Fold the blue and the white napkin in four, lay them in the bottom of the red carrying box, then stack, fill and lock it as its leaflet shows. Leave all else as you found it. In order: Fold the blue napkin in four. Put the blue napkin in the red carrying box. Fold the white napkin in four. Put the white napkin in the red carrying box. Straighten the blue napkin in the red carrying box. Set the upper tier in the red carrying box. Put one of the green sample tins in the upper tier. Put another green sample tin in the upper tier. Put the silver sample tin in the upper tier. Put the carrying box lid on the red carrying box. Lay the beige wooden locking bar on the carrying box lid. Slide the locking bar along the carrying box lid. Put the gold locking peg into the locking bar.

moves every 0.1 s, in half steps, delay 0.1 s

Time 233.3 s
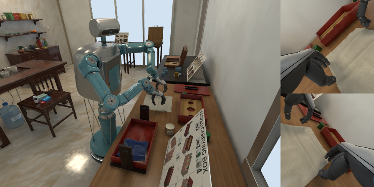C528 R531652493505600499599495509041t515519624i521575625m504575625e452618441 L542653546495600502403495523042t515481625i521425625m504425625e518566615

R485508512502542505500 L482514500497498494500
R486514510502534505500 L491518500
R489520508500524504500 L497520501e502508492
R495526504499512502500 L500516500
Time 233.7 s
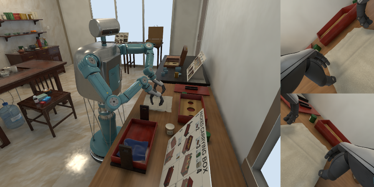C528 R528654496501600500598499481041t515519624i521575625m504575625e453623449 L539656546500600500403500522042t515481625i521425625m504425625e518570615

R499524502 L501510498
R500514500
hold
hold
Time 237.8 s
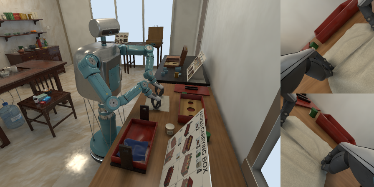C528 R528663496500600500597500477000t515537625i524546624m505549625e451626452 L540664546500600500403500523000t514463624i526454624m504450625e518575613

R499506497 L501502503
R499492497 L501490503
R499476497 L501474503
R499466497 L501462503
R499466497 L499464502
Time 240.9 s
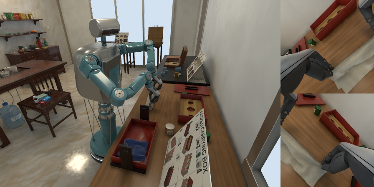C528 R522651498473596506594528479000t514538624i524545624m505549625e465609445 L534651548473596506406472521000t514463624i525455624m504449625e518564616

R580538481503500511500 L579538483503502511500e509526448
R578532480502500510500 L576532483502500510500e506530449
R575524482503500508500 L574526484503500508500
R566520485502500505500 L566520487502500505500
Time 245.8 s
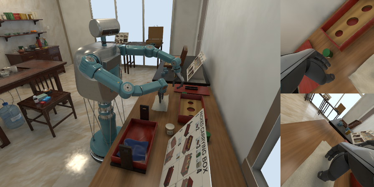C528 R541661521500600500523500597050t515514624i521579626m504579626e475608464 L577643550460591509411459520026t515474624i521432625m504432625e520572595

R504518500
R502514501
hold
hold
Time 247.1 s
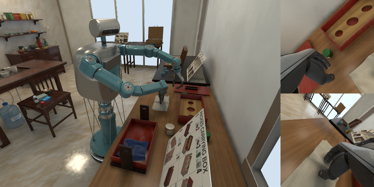C528 R542663521500600500524500597035t515519625i521569626m504569625e475608467 L577643550460591509411459520026t515474624i521432625m504432625e520572595

R499508497t500506500i500493500m500495500
Rt500506500i500493500m500495500
Rt500506500i500493500m500495500
Rt500506500i500492500m500495500
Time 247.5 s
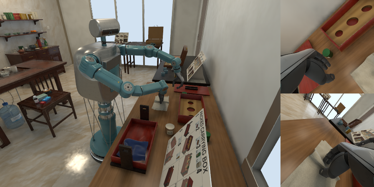C528 R542663521500600500524500597023t515524625i521562626m504563625e475608467 L577643550460591509411459520026t515474624i521432625m504432625e520572595

Rt500507500i500492499m500495500
R499508497t500507500i500492499m500495500
Rt500507499i500493499m500495500
Rt500508499i500494499m500495500
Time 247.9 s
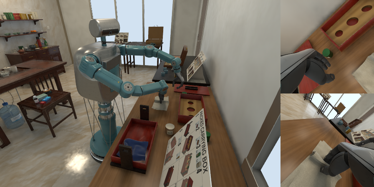C528 R542663521500600500524500597009t515530625i521553626m504556625e475608467 L577643550460591509411459520026t515474624i521432625m504432625e520572595

R498506499t500508500i500495499m500495500
R498506499t500502500m500495500
R498508499m500495500
Rt501509498i499496498m500499499
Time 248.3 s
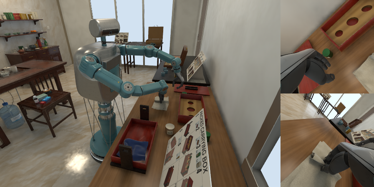C528 R542663521500600500524500597002t514532626i522549625m504550626e475608467 L577643550460591509411459520026t515474624i521432625m504432625e520572595

Rt502517495i499492497m501498498
Rt503524492i498488495m501496497
Rt503526491i498487494m501494497
Rm500494497
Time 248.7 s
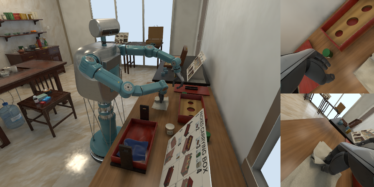C528 R542663521500600500524500597000t514534625i521548625m505550625e475608467 L577643550460591509411459520026t515474624i521432625m504432625e520572595

hold
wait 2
R499492497
R499474497
R500464500
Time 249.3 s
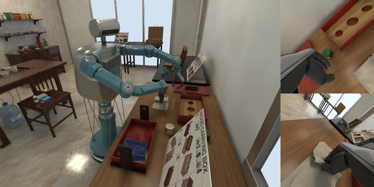C528 R541663521500600500524500597000t513535625i520549625m504550625e475608467 L577643550460591509411459520026t515474624i521432625m504432625e520572595

R499464502
R500478500
hold
hold
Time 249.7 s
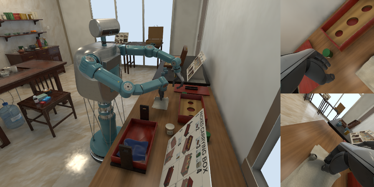C528 R541656521500600500524500597000t513535625i520549625m504550625e476606465 L577643550460591509411459520026t515474624i521432625m504432625e520572595

hold
hold
hold
R500478500
R500456500
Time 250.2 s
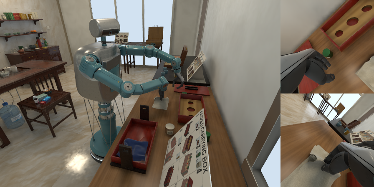C528 R541656521500600500524500597000t513535625i520549625m504550625e476606465 L577643550460591509411459520026t515474624i521432625m504432625e520572595

R500436500
R499428497500502500500
R498424490500508500500
R497426480500516500500
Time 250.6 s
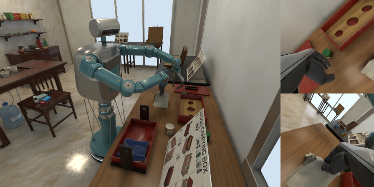C528 R541644520500600500525500597000t513535625i520549625m504550625e477602462 L577643550460591509411459520026t515474624i521432625m504432625e520572595

R496428473500526500500
R497432467500532500500
R498444470500528500500e494478461
R499458477500522500500
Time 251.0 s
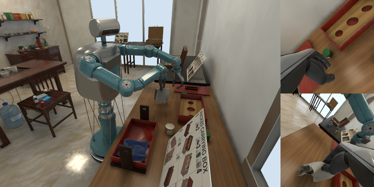C528 R541629515500600500541500591000t513535625i520549625m504550625e476598454 L577643550460591509411459520026t515474624i521432625m504432625e520572595

R498478487
R500492496500504500500
R500500500
hold
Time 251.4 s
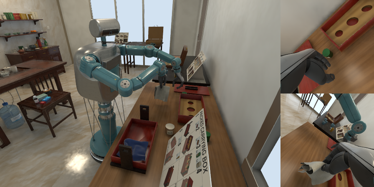C528 R540623512500600500550500587000t513535625i520549625m504550625e475596450 L577643550460591509411459520026t515474624i521432625m504432625e520572595

hold
hold
hold
hold
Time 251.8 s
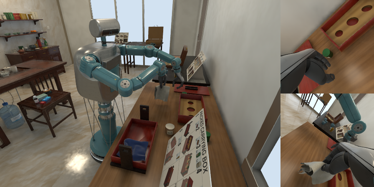C528 R540623512501600500550500587000t513535625i520549625m504550625e475596450 L577643550460591509411459520026t515474624i521432625m504432625e520572595

hold
hold
hold
hold
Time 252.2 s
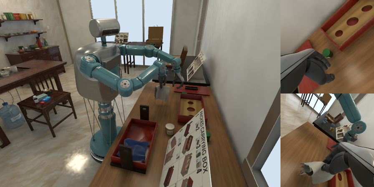C528 R540623512500600500550500587000t513535625i520549625m504550625e475596450 L577643550460591509411459520026t515474624i521432625m504432625e520572595

hold
hold
hold
hold
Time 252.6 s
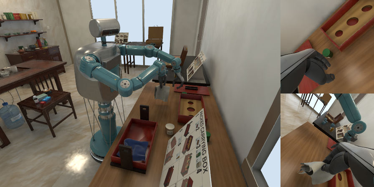C528 R540623512500600500550500587000t513535625i520549625m504550625e475596450 L577643550460591509411459520026t515474624i521432625m504432625e520572595

hold
R497494476500512500500
R496488448500524500500
R492482419502536501500
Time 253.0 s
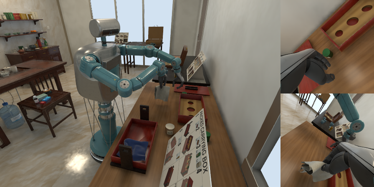C528 R540622509501600500555500584000t513535625i520549625m504550625e475596449 L577643550460591509411459520026t515474624i521432625m504432625e520572595

R489478404502544501500
R487476394500550500500
R487476392499550502500
R485478391499550502500
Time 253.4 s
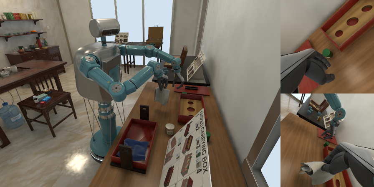C528 R538618489500600500579499562000t513535625i520549625m504550625e466596436 L577643550460591509411459520026t515474624i521432625m504432625e520572595

R485482391500548500500
R485488395500546500500
R484492397499544502500
R483494399499542502500
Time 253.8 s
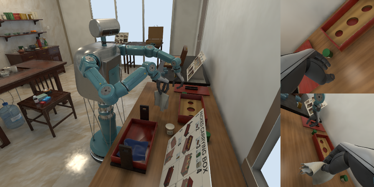C528 R534614466500600501595500531000t513535625i520549625m504550625e455594425 L577643550460591509411459520026t515474624i521432625m504432625e520572595

R481498398499540502500
R480502399500540500500e451486468
R481504402500538500500
R483508408500534500500
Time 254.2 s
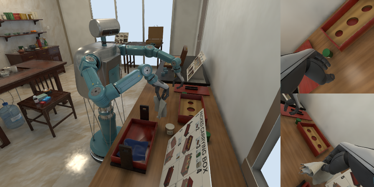C528 R530614444500600501600500502000t513535625i520549625m504550625e445592418 L577643550460591509411459520026t515474624i521432625m504432625e520572595

R484514415500530500500
R486518432497524501500
R488524444497518501500
R493528453500512500500
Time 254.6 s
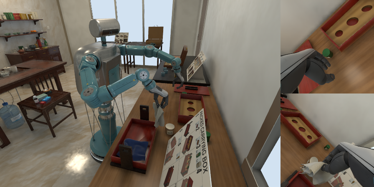C528 R527617428500600500598500482000t513535625i520549625m504550625e437591414 L577643550460591509411459520026t515474624i521432625m504432625e520572595

R493532458500510500500
R494532461500508500500
R495530466500506500500
R497516480498504499500
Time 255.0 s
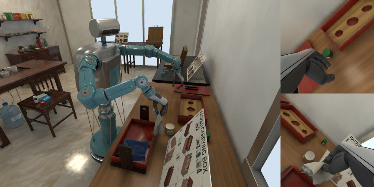C528 R526624419500600501597500475000t513535625i520549625m504550625e433592413 L577643550460591509411459520026t515474624i521432625m504432625e520572595

R497506492
R500500500
hold
hold
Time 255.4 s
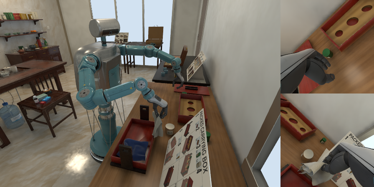C528 R525625417500600500596500474000t513535625i520549625m504550625e431592412 L577643550460591509411459520026t515474624i521432625m504432625e520572595

hold
hold
R499498502
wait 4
R482510504
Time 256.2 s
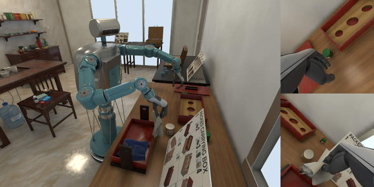C528 R525625418500600500596500474000t513535625i520549625m504550625e432592412 L577643550460591509411459520026t515474624i521432625m504432625e520572595

R463520510501500498500
R452528514500500496500
R450530514
R450534514500500496500
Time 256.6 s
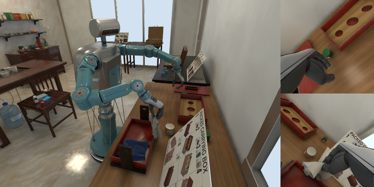C528 R519628419502600500596498474000t513535625i520549625m504550625e424592411 L577643550460591509411459520026t515474624i521432625m504432625e520572595

R451536513
R451538513499500497500
R453540512499502497500
R455542513500500496500
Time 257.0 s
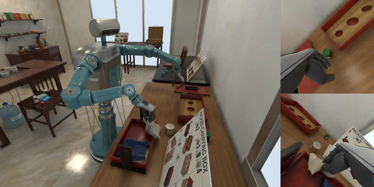C528 R509636422504600499596495474000t513535625i520549625m504550625e413588409 L577643550460591509411459520026t515474624i521432625m504432625e520572595

R457544514
R458544512499500497500
R460544511
R463544510
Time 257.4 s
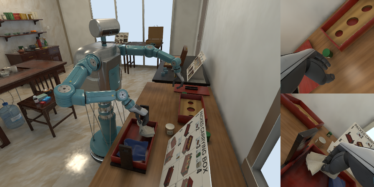C528 R500645425507600499596493473000t513535625i520549625m504550625e405584408 L577643550460591509411459520026t515474624i521432625m504432625e520572595

R466544509
R470540509
R473536508501500498500
R476534508
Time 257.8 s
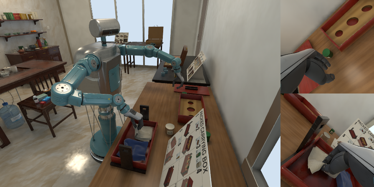C528 R493654427507600498596492473000t513535625i520549625m504550625e401583408 L577643550460591509411459520026t515474624i521432625m504432625e520572595

R479530505
R487518502
hold
hold
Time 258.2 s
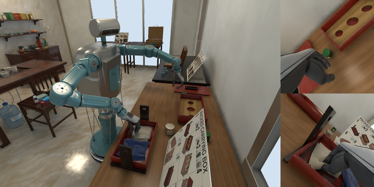C528 R488660428508600499596492473000t513535625i520549625m504550625e400583408 L577643550460591509411459520026t515474624i521432625m504432625e520572595

hold
hold
hold
R501500498
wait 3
R503502499t504520493i500488495m501497498
Rt503508497i501504501m500506500
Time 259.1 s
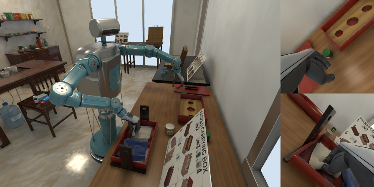C528 R489660428508600499596492473000t513535625i520549625m504550625e400583408 L577643550460591509411459520026t515474624i521432625m504432625e520572595

R504500497t502493499i500515501m500515500
R505498498t501487499i499521500m500518500
R505496498t500485501i499518499
R504492500t500492500i500510499
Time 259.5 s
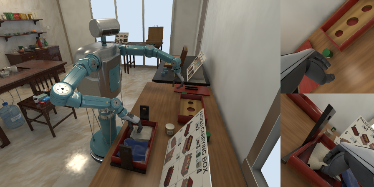C528 R489660427508600499596492473022t515528624i521565626m504566625e400583409 L577643550460591509411459520026t515474624i521432625m504432625e520572595

R505476498i500503500
R505456496
R499434484499500502500
R493426467500498504500
